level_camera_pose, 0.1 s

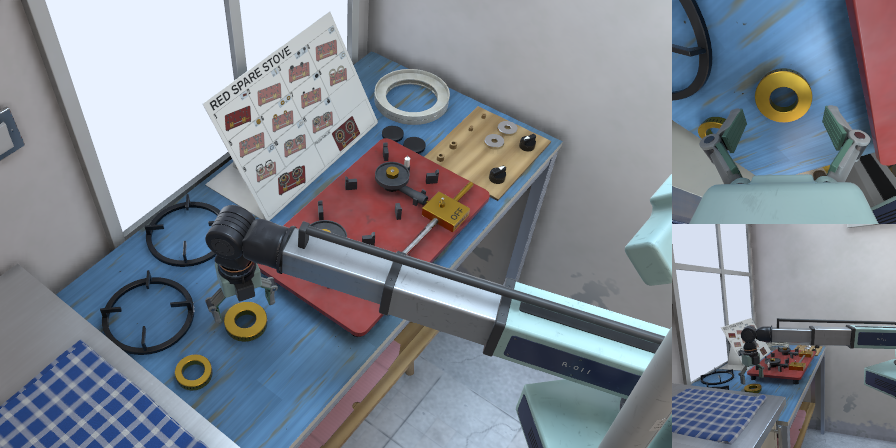R -179 1191 822, 0 100 0, 92 0 39, 95. Base. Camera 1241, 0 75 66, 100 0 0
R455798455500600500592500539095 B500500500

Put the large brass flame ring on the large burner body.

R455799455500600500592500539095
